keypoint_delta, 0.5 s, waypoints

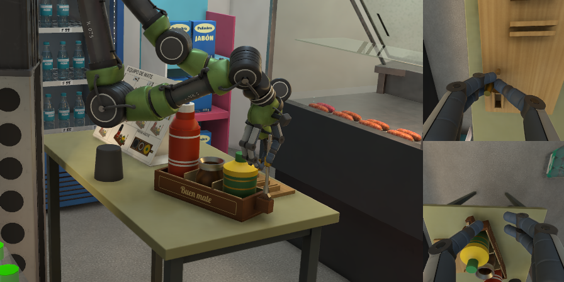R 141 461 1464, 0 100 0, -79 0 -62, 32, tips 0 -25 145, 12 24 146, -12 24 146. L 173 617 1898, 6 100 4, -87 7 -48, 0, tips 0 8 144, 12 -4 145, -12 -12 147. Base. Camera 666, 1 28 96, 100 -5 0

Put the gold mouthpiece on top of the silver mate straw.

R500500500497500497504500503t500500499i500499500m500500500 L554449519497501495490502504t500492497i500502499m500510496 B500500500
